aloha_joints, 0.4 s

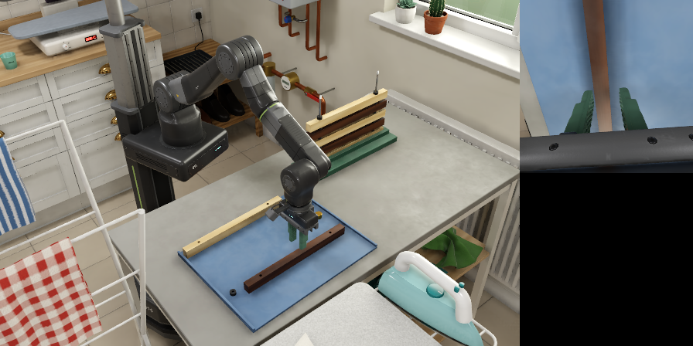R joints 14 63 55 0 62 -87, 680 -218 73, -1 0 -100, -96 28 1, 31. Torso joints 509. Base. Camera 1261 -1156 1146, -48 64 -60, 82 57 -4
[0.237, 1.092, 0.969, -0.003, 1.087, -1.525, 0.28, 0.509, 0.000, 0.000, 0.000]

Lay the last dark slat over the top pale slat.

[0.258, 1.131, 0.942, 0.003, 1.066, -1.538, 0.28, 0.509, 0.000, 0.000, 0.000]
